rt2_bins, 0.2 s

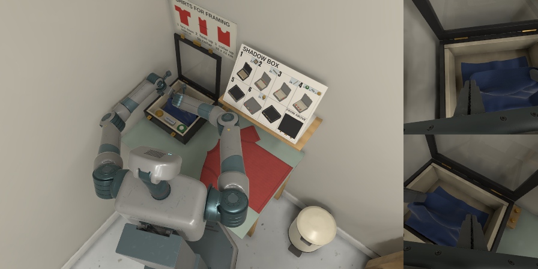R 763 137 114, 52 -4 -86, -5 -100 1, 2. L 819 283 99, 34 -14 -93, -39 -92 0, 2. Base. Camera -203 -288 1565, 46 19 -87, 24 -97 -9

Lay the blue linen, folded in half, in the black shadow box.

0 138 123 116 129 123 128 253 136 125 117 127 121 128 251 128 128 128
